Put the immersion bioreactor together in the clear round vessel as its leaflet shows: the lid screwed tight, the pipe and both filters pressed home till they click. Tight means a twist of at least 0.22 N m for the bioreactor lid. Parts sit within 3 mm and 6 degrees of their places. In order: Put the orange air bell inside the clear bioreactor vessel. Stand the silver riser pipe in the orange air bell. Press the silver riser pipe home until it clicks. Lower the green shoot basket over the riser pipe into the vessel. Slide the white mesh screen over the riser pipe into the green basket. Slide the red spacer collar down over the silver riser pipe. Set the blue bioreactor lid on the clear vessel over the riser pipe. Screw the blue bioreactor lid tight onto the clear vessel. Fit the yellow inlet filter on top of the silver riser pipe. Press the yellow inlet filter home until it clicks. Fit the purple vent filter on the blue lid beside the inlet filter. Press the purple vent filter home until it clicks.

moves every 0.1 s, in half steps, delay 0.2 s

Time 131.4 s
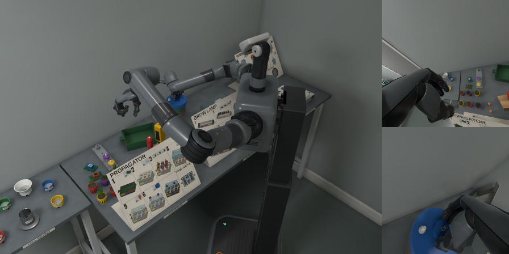C539 R474801703500600500538500593040t516512624i526569625m506568625r487542556e554741682 L433707537500600500598500478033t517478624i526428625m506429624r487460567e502682458

R499494502500442500500t501503500m500507500r500500507 L502500501
R499498502500436500500i500501500r500499505e547456519
R497502501499436502500t500504500r500499504
R498514499499446502500r500499503 L500500500
R498524499500460500500
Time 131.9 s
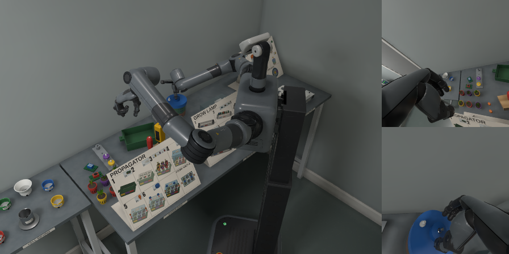C539 R473797703501600500492500600052t517512623i527580625m506580624r487541564e564732686 L433707537500600500598500478033t517478624i526428625m506429624r487460567e502682458

R497528498500478500500
R498526499
R500516500
hold
R501502503 L500500500
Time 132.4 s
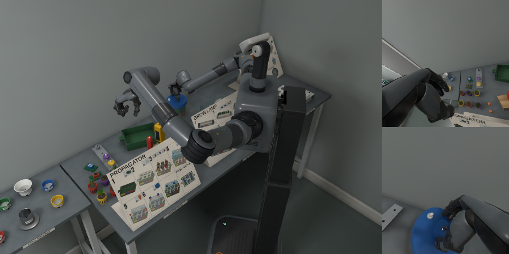C539 R473803702501600500462500592050t517513623i527579624m506580624r487540567e570730687 L433707537500600500598500478033t517478624i526428625m506429624r487460567e502682458

Rt500502501
Rt500501500i500497500m500497500
Rt500501500i500495500m500495500 L500500500
hold
Ri500495500m500495500
R502500501t500501500i500496500m500495500
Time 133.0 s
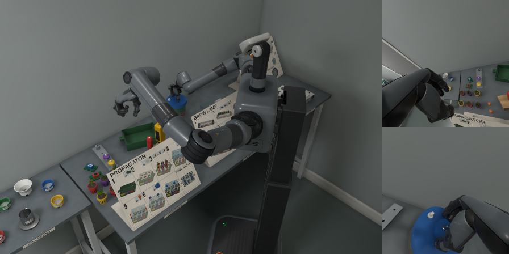C539 R473803703500600500462500592048t517512623i526576624m506576624r487540567e570730687 L433707537500600500598500478033t517478624i526428625m506429624r487460567e502682458

Ri500496500
Ri500496500m500495500
Ri500496500m500495500
Ri500496500
Ri500496500m500495500
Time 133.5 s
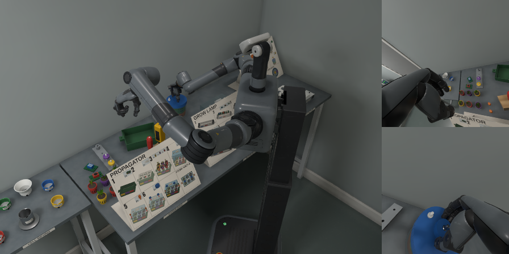C539 R473803703500600500462500592042t517512623i526570624m506570624r487540567e570730687 L433707537500600500598500478033t517478624i526428625m506429624r487460567e502682458

Ri500496500m500501500
R498500499t500508500i500498500m500498499
Rt501522497i499493498m500492497r500500498
Rt503535492i499487495m500485494r500500497
R500502500t503534492i499486495m500485494
R499510502t502529494i499487496m500487495r500500497
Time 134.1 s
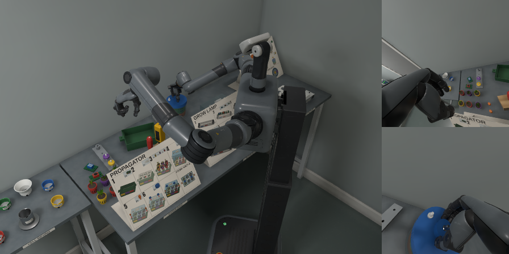C539 R473803703500600500462500593037t517514624i525567625m506567624r487540566e570730687 L433707537500600500598500478033t517478624i526428625m506429624r487460567e502682458

R499518502500508500500t502532492i499486496m500485494r500500497
R502522501500544500500t503535490i499484495m500484493
R503522502500582500500i499485495r500500497e442556479
R503522502498600499500m500483493e426560471
R503522499499596497500t505535491r500500497e425556465
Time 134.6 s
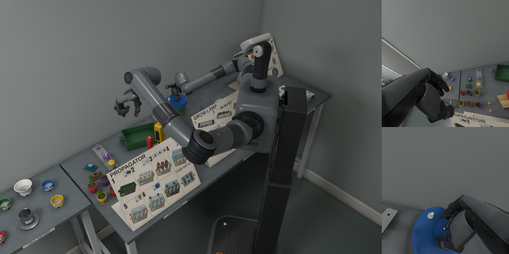C539 R473803703499600500484500599035t515515623i525566624m506567624r487540561e567734686 L434707536500600500598500478033t517478624i526428625m506429624r487460567e502682458

R502520497499560497500
R501520496499522497500
Rm500484494r500501499
hold
Rt504527495i499489497m500488496
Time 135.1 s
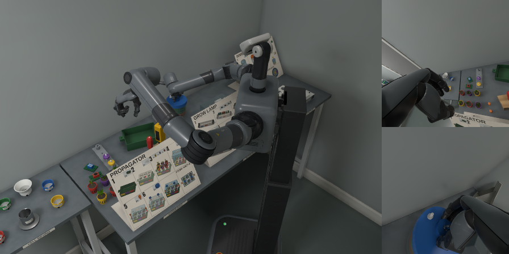C539 R473803703499600500539500592035t514515623i525566624m506567624r487540558e553743681 L433707537500600500598500478033t517478624i526428625m506429624r487460567e502682458

R501512496t501509499i500496499m500496499
R499504497t500499500i500501500m500501500r500499501
R501498498t500498500i500501500
R501494498500500500500t500498500i500501500m500501500
R499486497t500498500i500502500m500501500
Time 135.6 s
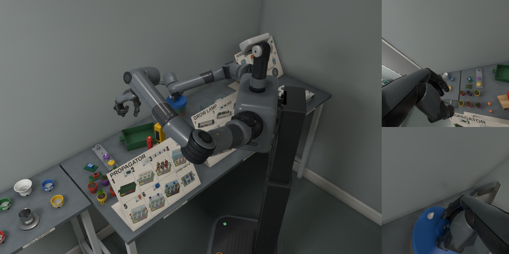C539 R473803703500600500538500592038t514514623i525568624m506569624r487541558e553743681 L433707537500600500598500478033t517478624i526428625m506429624r487460567e502682458

R499476497500498500500t500496500i501507500m500507500r500500501
R501474498500484500500t501497500i501512500m500511500r500500504 L501500498
R502478501500466500500t502501500i501510500r500500506
R502486501500438500500t502503500i500505500m500505500r500500506
R500492500500412500500t501504500r500500504e570442529 L501500503
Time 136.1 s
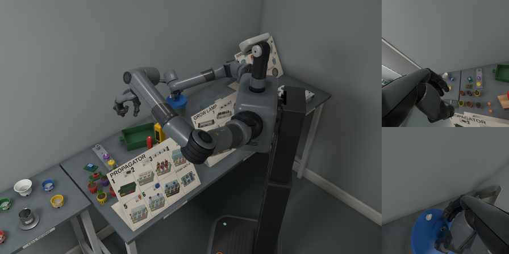C539 R473799703500600500530500595051t515510623i526577624m506578625r487540561e555741682 L433707537500600500598500478033t517478624i526428625m506429624r487460567e502682458

R501496498502400501500m500499500e576428526
R501498498500398500500r500500501
R499500497500398500500r500500501
R496500495499398502500
R496500495499406502500 L499500497
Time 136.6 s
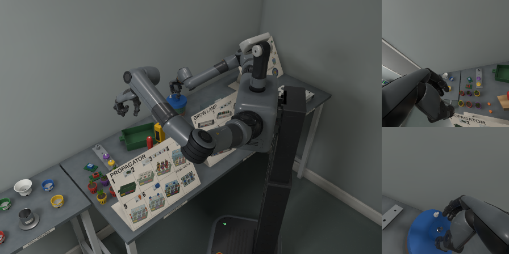C539 R473797703501600500448500586050t516514623i527579624m506580625r487540566e572726688 L433707538500600500598500478033t517478624i526428625m506429624r487460567e502682458

R498500496500412500500e506444502 Le501502498
R498500499500424500500
R499498502499438502500
R499500502497444501500
R500500500500448500500
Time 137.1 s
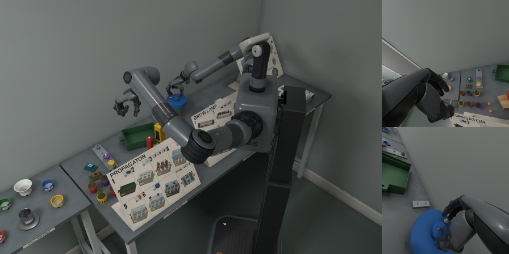C539 R473797701501600500402501521049t516514623i527579624m506580625r487540567e577711689 L433707537500600500598500478033t517478624i526428625m506429624r487460567e502682458

R499500497500446500500
R499502497501442498500e486536503
R499502497500440500500
R502508497498442499500
R499514497500450500500
